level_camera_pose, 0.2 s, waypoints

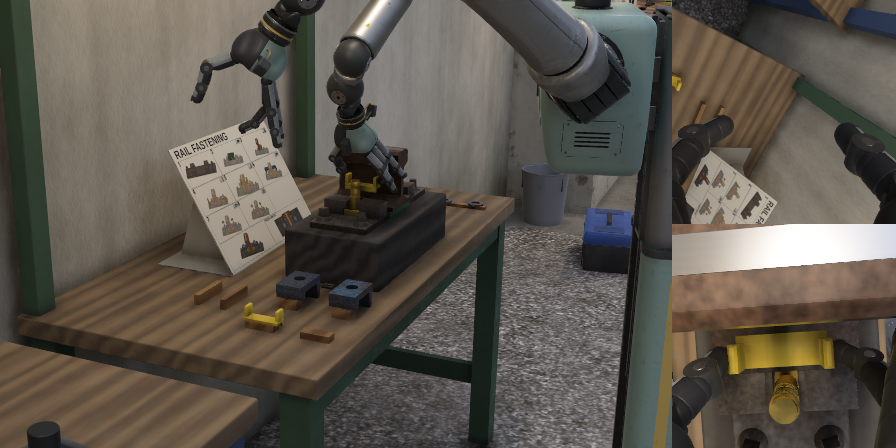R 61 549 2122, 18 89 41, 91 1 -42, 68, tips 0 -46 145, 23 84 143, 0 39 147, -23 78 145. L -183 311 1626, -56 82 8, -83 -56 -6, 72, tips 0 46 145, 23 -102 130, 0 -44 147, -23 -102 129. Base. Camera 752, 0 30 95, 100 0 0
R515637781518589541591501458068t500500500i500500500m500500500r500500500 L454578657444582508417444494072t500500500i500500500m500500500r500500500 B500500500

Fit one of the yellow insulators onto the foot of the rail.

R516640781517591539591501458052t500510499i500505497m500485498 Lt500499500i500498499
